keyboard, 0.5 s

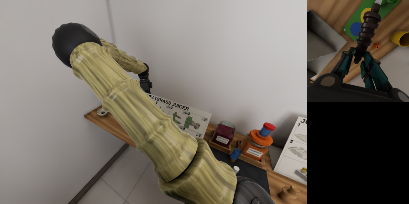R -46 485 758, 11 99 -1, 9 0 100, 28. Base. Head -39 34. Camera 636, 0 56 83, 100 0 0

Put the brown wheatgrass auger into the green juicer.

> a26 s12 e12 x28
